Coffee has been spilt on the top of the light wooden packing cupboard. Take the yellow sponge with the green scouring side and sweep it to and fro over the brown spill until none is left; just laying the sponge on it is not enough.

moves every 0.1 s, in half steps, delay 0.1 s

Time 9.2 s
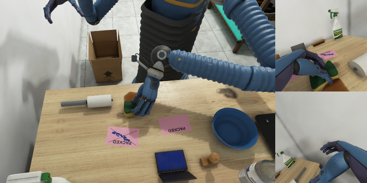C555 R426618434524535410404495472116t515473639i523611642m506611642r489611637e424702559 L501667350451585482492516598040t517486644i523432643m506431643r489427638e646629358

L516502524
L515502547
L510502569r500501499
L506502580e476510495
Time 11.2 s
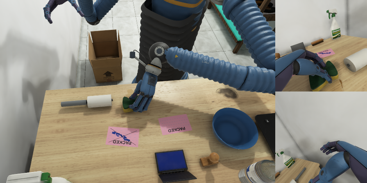C555 R426618433524535410404495472116t515473639i523611642m506611642r489611637e424702559 L498668359451585482492516598036t517483644i523433642m506431642r489426638e640631356

L494502582r500501499e459514494
L497502566
L497502544i500502499
L495502511t498498500r500501500
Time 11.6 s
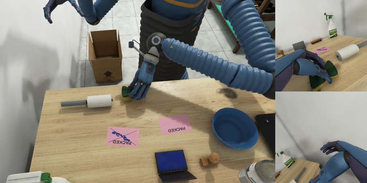C555 R426618434524535410404495472116t515473639i523611642m506611642r489611637e424702559 L497668372451585482492516598039t516485644i523432642m506431642r489426637e634634355

L494502482m500503500r500501500
L496500453t499498500i500503500r500501500
L493500432t499495501i500504500
L492502421t499490501i500506499m500504499r500501500e523488501
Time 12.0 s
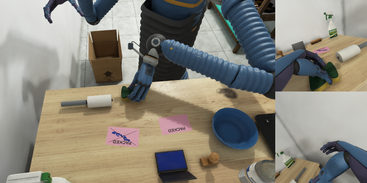C555 R426618434524535409404495472116t515473639i523611642m506611642r489611637e424702559 L496668362451586483493515599041t516489644i523434642m506432643r489426637e637633356

L492502421t499486501i499506498e517486501
L494500435t499484501i499506498m500504498r500501500
L497502455t499486501i499504499m500503499r500501500
L499502476t499490501i500502500
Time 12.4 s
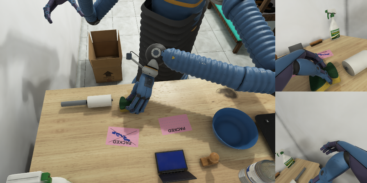C555 R426618434524535410404495472116t515473639i523611642m506611642r489611637e424702559 L495667351451586483493515599035t517486644i523437641m506434642r489427637e640630356

Lt498493501i500501500m500501500
Lt498494501
Lt498495500i500501500
L500498494i500500501m500501500
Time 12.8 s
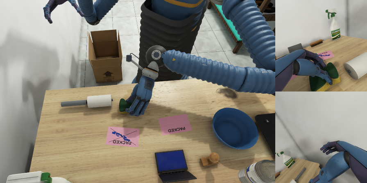C555 R426618434524535410404495472116t515473639i523611642m506611642r489611637e424702559 L495667350451585483492515599039t516488644i523436642m506433642r489428637e640630356

L503484482t499492501i500501500
L501466466
L492448447t499494500
L479436435497496501500t499495500i500501499e480472492
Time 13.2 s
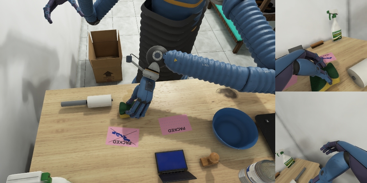C555 R426618433524535410404495472116t515473639i523611642m506611642r489611637e424702559 L495662343451586483492515599038t515487644i523435642m506432643r489427638e641628356

L463440426499490502500t499496500e460476488
L448446427499486502500i500501500e436484487
L434458429499484502500e419494486
L424468434497484501500t500498500i500501500e403494488
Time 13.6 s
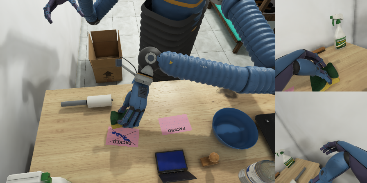C555 R426618434524535410404495472116t515473639i523611642m506611642r489611637e424702559 L483650325452585478482515597038t515486644i523434642m506432643r489427638e629623353

L417482440497484501500e397502492
L411486444499482502500e393504497
L408500451499482502500e384508502
L404508456497482503500e382510507
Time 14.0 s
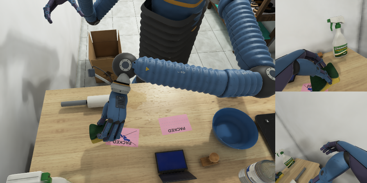C555 R426618434524535410404495472116t515473639i523611642m506611642r489611637e424702559 L467649313455585473472515595038t515486644i523434642m506432643r489427638e607623351

L402518466497484503500e382512514
L402528475497484501500e381516520
L408540488497486501500e390522526
L416548500499490502500e397526529
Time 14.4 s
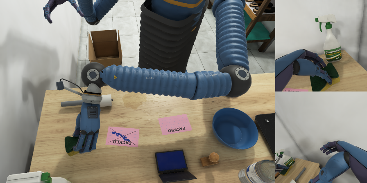C555 R426618434524535410404495472116t515473639i523611642m506611642r489611637e424702559 L447656307457584467461516591038t515486644i523434642m506432643r489427638e584626354

L433548509499494502500e422524526
L453544515
L472534515
L484522513
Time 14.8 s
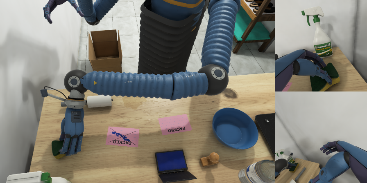C555 R426618434524535409404495472116t515473639i523611642m506611642r489611637e424702559 L435665308458584466459516590039t516486644i523434642m506432643r489427638e571630358

hold
L498506506
Lr500501500
hold
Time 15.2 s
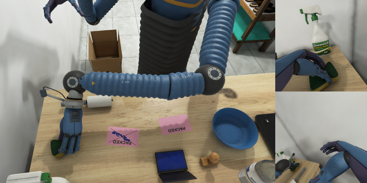C555 R426618434524535409404495472116t515473639i523611642m506611642r489611637e424702559 L434666309458584466459516590039t516486644i523433642m506431643r489426638e570631359

hold
L502496501
hold
hold
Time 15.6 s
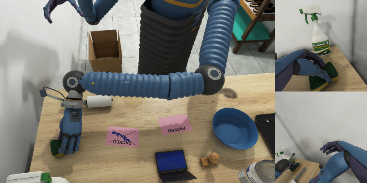C555 R426618434524535410404495472116t515473639i523611642m506611642r489611637e424702559 L434666309458584466459516590039t516486644i523433642m506431643r489426638e570631359

hold
Lt499498500m500502499r500501500
Lt499504500i500495500m500496500r500496500
Lt499514498i500484500m500486500r500488500
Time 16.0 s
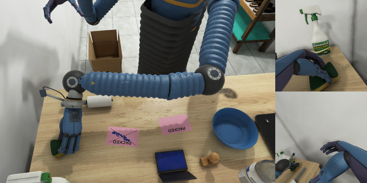C555 R426618434524535410404495472116t515473639i523611642m506611642r489611637e424702559 L434666309458584466459516590047t515490644i523429643m506427643r489423638e570631359

Lt499520497i500478499m500480499r500484500
Lt500518497i500482499m500483499r500486499
Lm500490499r500493499
Lt500504499i500497500m500497500
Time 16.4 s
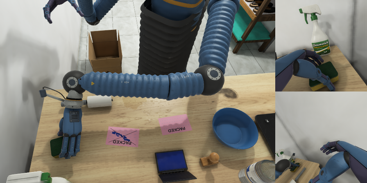C555 R426618434524535410404495472116t515473639i523611642m506611642r489611637e424702559 L434667309458584466459516590086t515509641i523408642m506408642r489407637e570631359

hold
L504492500t500499500
L504474502i500501500
L507452503
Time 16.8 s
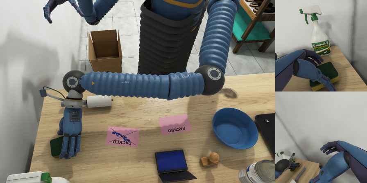C555 R426618434524535410404495472116t515473639i523611642m506611642r489611637e424702559 L434665309458584466459516590086t515509641i523408642m506408642r489407637e570630358

L518426508e508470492
L531412513e521462487
L544406518e530464484
L554416522500500500500e539472484
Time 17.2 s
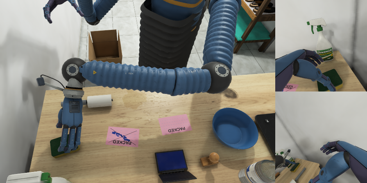C555 R426618434524535409404495472116t515473639i523611642m506611642r489611637e424702559 L441646313458584466459516590085t515509641i523409642m506408642r489407637e575623356

L554432522e540478486
L550448521e537486489
L539464516e525490493
L528478511
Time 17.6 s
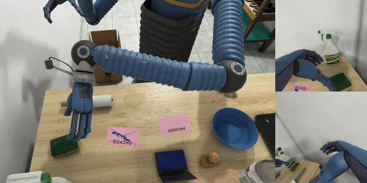C555 R426618434524535410404495472116t515473639i523611642m506611642r489611637e424702559 L449637316457584466459516590085t515509641i523409642m506408642r489407637e584619353

L515486506
hold
hold
hold
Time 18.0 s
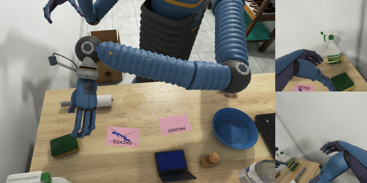C555 R426618434524535410404495472116t515473639i523611642m506611642r489611637e424702559 L451636317458584466459516590085t515509641i523409642m506408642r489407637e585618353

hold
hold
hold
hold
